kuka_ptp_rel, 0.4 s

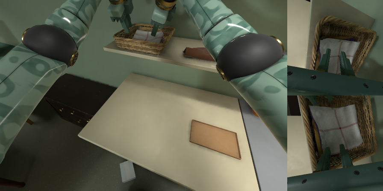R joints 101 -10 -41 36 75 -105 -13, 685 14 1254, 52 22 -83, 85 -21 48, 24. L joints 100 2 -34 35 76 -114 -47, 709 137 1256, 48 -13 -87, 84 -22 49, 24. Torso joints 368. Base. Head 6 46. Camera 136 8 1406, 69 7 -72, 10 -99 0

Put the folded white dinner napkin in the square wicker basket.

R: PTP_REL {A1 1.25, A2 0.03, A3 0.34, A4 2.12, A5 0.34, A6 -2.58, A7 2.65}
L: PTP_REL {A1 1.31, A2 0.39, A3 0.99, A4 1.16, A5 1.05, A6 -1.96, A7 0.82}
